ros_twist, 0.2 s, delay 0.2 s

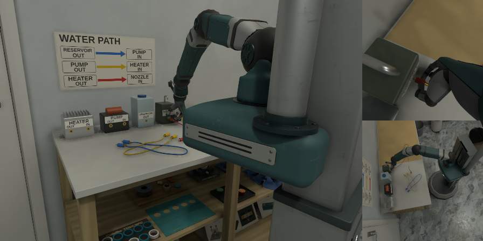R 701 -279 25, 48 43 -76, -19 -80 -57, 2, tips 17 34 106, 20 58 108, 6 45 62. Base. Camera -191 512 338, 69 -68 -25, -70 -72 2

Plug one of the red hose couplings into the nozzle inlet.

twist: {linear: {x: 0.004, y: -0.003, z: -0.002}, angular: {x: 0.00, y: 0.00, z: 0.00}}
gripper: {position: 0.000}
thumb: {thumb_x: 0.004, thumb_y: 0.016, thumb_z: -0.015}
index: {index_x: 0.004, index_y: -0.015, index_z: -0.016}
middle: {middle_x: 0.000, middle_y: 0.000, middle_z: 0.000}
cmd_vel: {linear: {x: 0.000, y: 0.000}, angular: {z: 0.00}}
